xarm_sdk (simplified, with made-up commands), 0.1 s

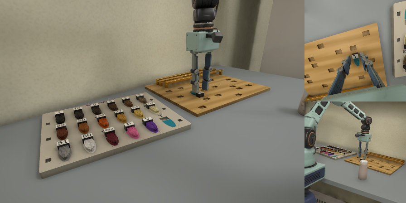R 554 -123 53, -4 1 -100, 12 99 0, 36. Base. Camera 156 405 275, 73 -56 -40, -62 -78 -4
arm.set_servo_cartesian([554.0, -123.4, 53.4, 179.8, -2.1, 172.8])
arm.set_gripper_position(222)
base.move(0.0, 0.0, 0.0)

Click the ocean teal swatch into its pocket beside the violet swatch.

arm.set_servo_cartesian([554.0, -123.4, 48.4, 179.8, -2.1, 172.9])
